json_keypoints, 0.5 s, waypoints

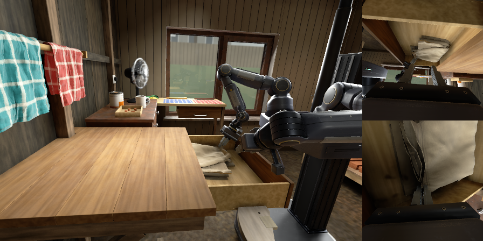R 402 -158 712, 51 0 -86, 86 -1 51, 5. L 463 250 887, 0 -77 -64, 100 0 1, 45. Base. Camera 761 783 1156, -10 -95 -28, -99 10 4
{"right": {"points": [340.9, -157.2, 815.1, 390.8, -157.5, 705.3, 412.4, -157.8, 717.9]}, "left": {"points": [462.9, 341.7, 963.9, 495.2, 249.6, 887.1, 430.7, 249.8, 886.7]}, "base": [0.0, 0.0, 0.000]}

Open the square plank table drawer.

{"right": {"points": [338.5, -151.4, 812.6, 379.3, -152.1, 697.4, 419.0, -152.5, 720.6]}, "left": {"points": [462.9, 342.0, 963.9, 495.2, 249.8, 887.1, 430.7, 250.1, 886.7]}, "base": [-0.2, 0.0, 0.000]}
